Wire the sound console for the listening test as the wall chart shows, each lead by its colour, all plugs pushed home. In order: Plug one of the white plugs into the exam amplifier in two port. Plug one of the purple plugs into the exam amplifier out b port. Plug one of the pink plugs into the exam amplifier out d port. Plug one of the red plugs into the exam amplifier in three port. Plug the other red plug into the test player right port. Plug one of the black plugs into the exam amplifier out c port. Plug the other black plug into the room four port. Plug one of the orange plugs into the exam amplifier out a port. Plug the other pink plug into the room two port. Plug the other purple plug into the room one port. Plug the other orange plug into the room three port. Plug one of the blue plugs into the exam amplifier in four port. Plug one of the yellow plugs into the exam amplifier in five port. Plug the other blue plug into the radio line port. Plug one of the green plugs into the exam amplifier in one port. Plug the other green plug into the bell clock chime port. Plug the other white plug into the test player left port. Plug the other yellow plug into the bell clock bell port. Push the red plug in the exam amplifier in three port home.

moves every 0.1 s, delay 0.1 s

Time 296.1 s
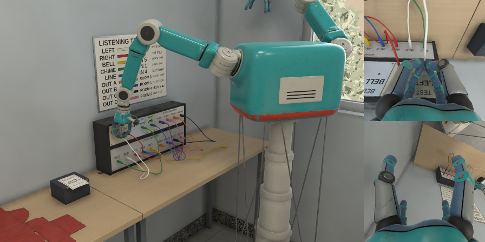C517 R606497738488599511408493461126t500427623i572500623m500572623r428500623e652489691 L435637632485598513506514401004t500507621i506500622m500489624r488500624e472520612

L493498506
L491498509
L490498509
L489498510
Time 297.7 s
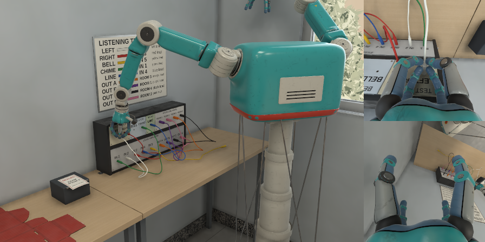C517 R606497738488599511408493461126t500427623i572500623m500572623r428500623e652489691 L433637633487598513506514401015t500514623i514500623m500486623r486500623e472521613

L502497498t500506500i506500500m500493501r493500500
L503494497i506500500r493500500
L508491494
L516488488500501500500m500497500
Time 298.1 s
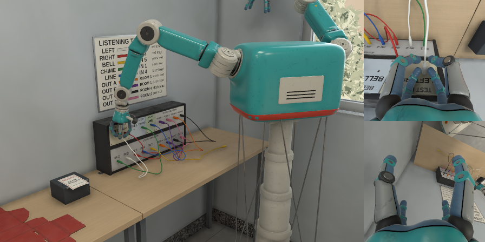C517 R606497739488599511408493461126t500427623i572500623m500572623r428500623e652489691 L434636633487598513506514401027t500521623i519500623m500480623r481500623e473520613

L526489481499502500500
L538496473499504499500
L546503468499506499500
L551507467499507500500
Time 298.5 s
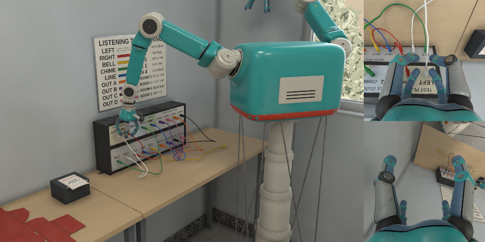C517 R606497739488599511408493461126t500427623i572500623m500572623r428500623e652489691 L444633625487598513503513401032t500522623i522500623m500478623r477500623e475513607

L554511472499509500500
L556516483499511499500
L556521495499514500500e489521494
L554525506500516500500
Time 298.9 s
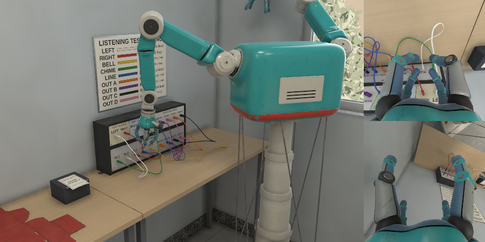C517 R606497738488599511408493461126t500427623i572500623m500572623r428500623e652489691 L467637614489598514490513401032t500522623i522500623m500477623r477500623e475514595

L553527512500517500500
L552527515500518500500
L552524518500518500500
L551519526500519500500
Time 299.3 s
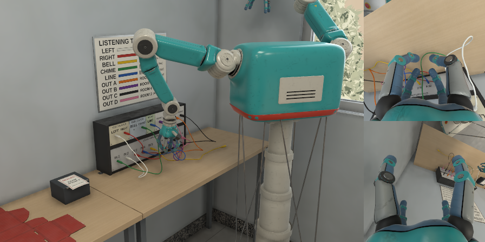C517 R606497739488599511408493461126t500427623i572500623m500572623r428500623e652489691 L491649618493598516465512407032t500522623i522500623m500477623r477500623e468533588

L550514535500519500500
L547510541500518500500
L544506544500517500500
L543504545500517500500
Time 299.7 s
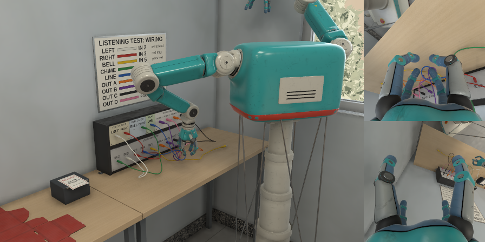C517 R606497738488599511408493461126t500427623i572500623m500572623r428500623e652489691 L512656632497598517442512420032t500522623i522500623m500477623r477500623e469565582

L543504545500516500500
L543503545500516500500
L542503546500517500500
L540503547500518500500
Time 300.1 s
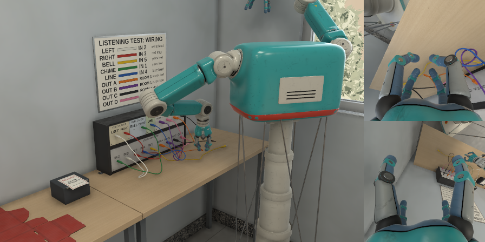C517 R606497738488599511408493461126t500427623i572500623m500572623r428500623e652489691 L530659652502598517424512437032t500522623i522500623m500477623r477500623e475592599

L538502548500518500500
L536501549500519500500
L534501550500520500500
L533501551501520500500
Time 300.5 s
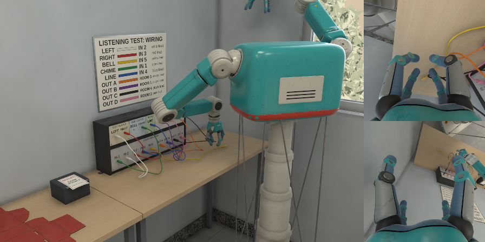C517 R606497739488599511408493461126t500427623i572500623m500572623r428500623e652489691 L547661674506599516409512460032t500522623i522500623m500477623r477500623e486603623

L533501552501520500500
L532501551501520500500
L528504548500519500500
L518510544500517500500
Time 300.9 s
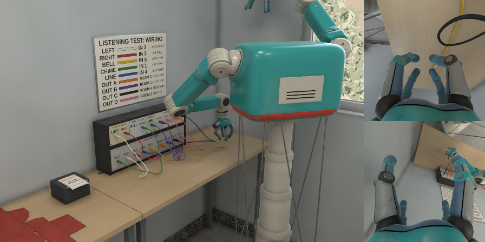C517 R606497739488599511408493461126t500427623i572500623m500572623r428500623e652489691 L561662696511599513401512489032t500522623i522500623m500477623r477500623e498603647

L507516537501514500500
L495520526501510500500
L490519517501506500500
L491514510501503500500
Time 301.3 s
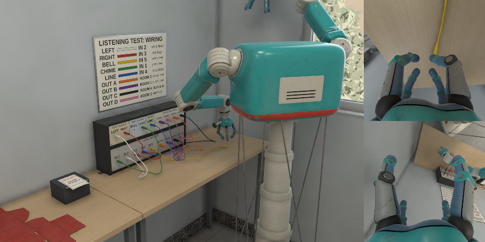C517 R606497739488599511408493461126t500427623i572500623m500572623r428500623e652489691 L565669713513599510401512511032t500522623i522500623m500477623r477500623e508601658

L495507506501502500500
L497502502
hold
hold
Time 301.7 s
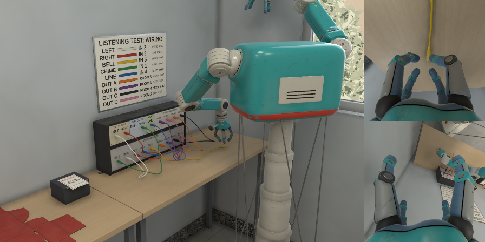C517 R606497739488599511408493461126t500427623i572500623m500572623r428500623e652489691 L562674716514598511402512514032t500522623i522500623m500477623r477500623e510601659

hold
hold
L498502500
L495506501500501500500
L493512501
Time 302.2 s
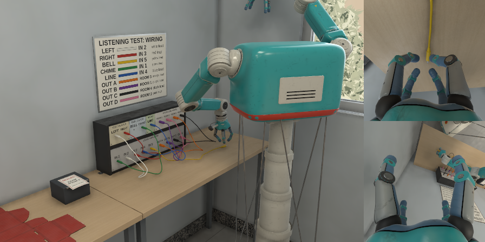C517 R606497739488599511408493461126t500427623i572500623m500572623r428500623e652489691 L562674716514598511402512514032t500522623i522500623m500477623r477500623e510601658

L493517502500502500500
L495516501
L499512500
L500507499500500500500
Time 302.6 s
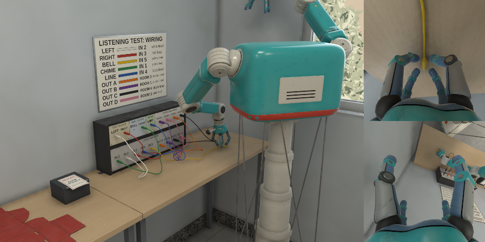C517 R606497739488599511408493461126t500427623i572500623m500572623r428500623e652489691 L559681717514599510402512516032t500522623i522500623m500477623r477500623e511603658

L500503499
L500501499
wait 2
Lt500497500i496500500m500504500r504500500
Lt500496500i495500500m500505500
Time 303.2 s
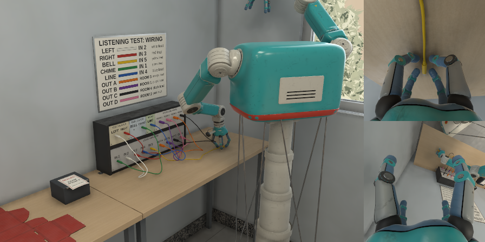C517 R606497738488599511408493461126t500427623i572500623m500572623r428500623e652489691 L559683717514599510402512516031t500522623i522500623m500477623r477500623e512604658

Lt500496500m500505500r504500500
Lt500496500i495500500m500505500r505500500
Lt500496500i496500500m500505500r505500500
Li496500500m500505500r505500500
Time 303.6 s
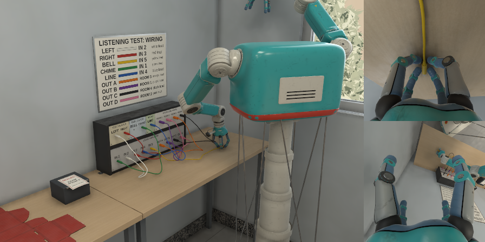C517 R606497739488599511408493461126t500427623i572500623m500572623r428500623e652489691 L559683717514599510402512516021t500517623i516500623m500483623r482500623e512604658

Lt500496501i496500500m500506500r505500500
Lt500496501i496500500m500506500r505500500
Lt500496500i496500500m500501499r501500500
Lt500499500i495500500m500500499
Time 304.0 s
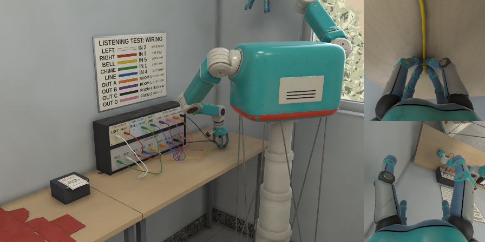C517 R606497738488599511408493461126t500427623i572500623m500572623r428500623e652489691 L559683717514599510402512516012t500512623i512500623m500487624r486500624e513604658

Li499500500m500503499r502500499
Lt500493497i492500495m500512495r511500495
Lt500492496i491500494m500514494r513500494
Lt500494497i492500496m500511495r510500496
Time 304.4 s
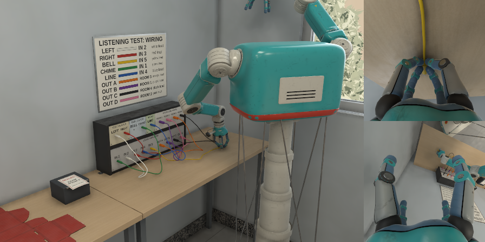C517 R606497739488599511408493461126t500427623i572500623m500572623r428500623e652489691 L559683717514598510402512516010t500511623i510500623m500488624r487500623e512604658

L500499499t500494497i492500496m500512494r511500495
L500497499t500493496i491500495m500513493r512500493
L500492499t500492496i490500495m500515493r514500493
L500481500t500491495i489500494m500516491r515500492
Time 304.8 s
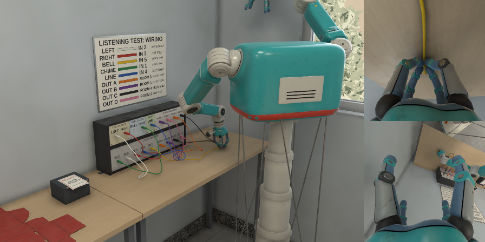C517 R606497739488599511408493461126t500427623i572500623m500572623r428500623e652489691 L559683717514599510402512516009t500510623i509500622m500488624r487500623e512604658

L500472500t500491495i488500493m500517490r516500491
L501473499t500491495i487500492m500518489r518500490
L500480499t500491495i486500491m500520488r519500489
L501489500t500490494i485500490m500521487r520500488
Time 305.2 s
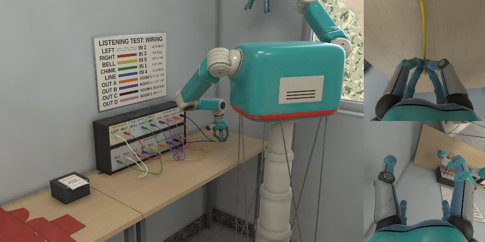C517 R606497739488599511408493461126t500427623i572500623m500572623r428500623e652489691 L559673717514598510402512516006t500508621i508500622m500489624r487500624e508601658

Li483500489m500522486r521500487
Lt500489493i482500488m500523485r522500486
L500498499t500488492i481500487m500524484r524500485
Lt500487492i480500486m500525483r525500484
L501498498t500486491i479500485m500526482r526500483
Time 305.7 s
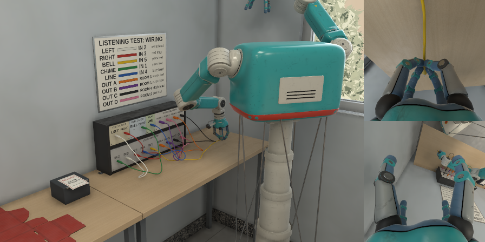C517 R606497739488599511408493461126t500427623i572500623m500572623r428500623e652489691 L559671717514599510402512516006t500507621i508500622m500489624r487500624e507600659

L506498492500498500500i478500484m500527481r527500482
L512496483500496500500t500485490i477500483m500528479r528500480
L519494468500493500500t500484489i476500482m500529478r529500479
L521492454499489500500i475500481m500530477r530500478
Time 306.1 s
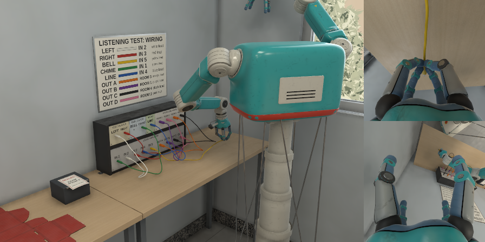C517 R606497739488599511408493461126t500427623i572500623m500572623r428500623e652489691 L562670712513599511401512512005t500507621i508500622m500489624r487500624e507601657

L504491446499484500500
L482491444500480500500
L468493445500478500500t500482487i473500478m500533474r532500475
L463494447499478500500t500481486i472500476m500534472r533500473
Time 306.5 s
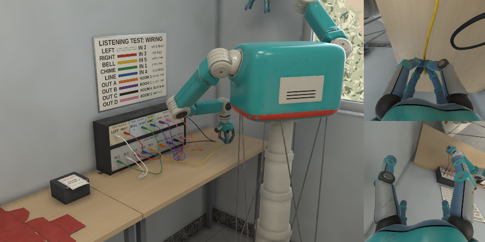C517 R606497739488599511408493461126t500427623i572500623m500572623r428500623e652489691 L561667689510599514402512487005t500507621i508500622m500489624r487500624e499606644

L460494449499478500500t500480485i471500475m500535471r534500472
L459496450499478500500i470500474m500536470r535500471
L457498451499478500500i471500475m500535470
L456499452500478500500t500481486i472500476m500534472r533500473
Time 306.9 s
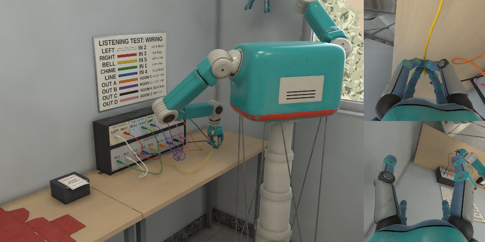C517 R606497739488599511408493461126t500427623i572500623m500572623r428500623e652489691 L543665667505599515412512455005t500507621i508500622m500489624r487500624e485604620

L456499452500478500500t500484489i475500481m500531477r530500478
L456499452499478500500
L453495455499478500500
L450490459500479500500
